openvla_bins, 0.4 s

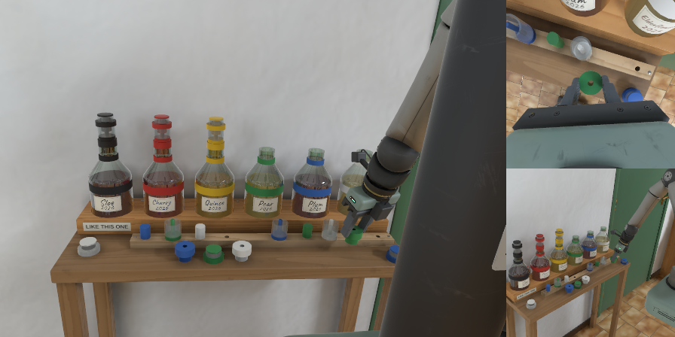R 231 139 847, -21 76 61, 89 -11 45, 39. Base. Camera 1228, 6 -93 -35

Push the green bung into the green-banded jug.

94 61 120 128 146 135 1 128 128 128
